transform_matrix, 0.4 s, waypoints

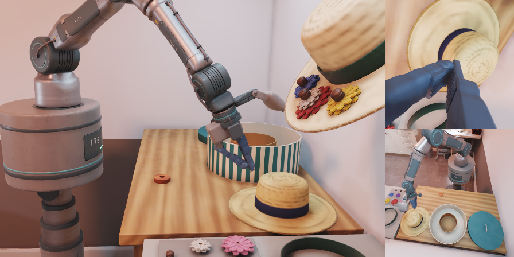R 710 -239 122, 40 13 -91, 85 31 42, 0. Base. Camera 734 -1193 467, -17 95 -25, 98 18 1
matrix: -0.338 0.850 0.405 0.710 0.941 0.313 0.129 -0.239 -0.017 0.424 -0.905 0.122; gripper: 0.000
base: 0.000 0.000 0.000

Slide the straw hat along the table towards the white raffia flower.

matrix: -0.250 0.856 0.452 0.709 0.968 0.224 0.110 -0.239 -0.007 0.465 -0.885 0.076
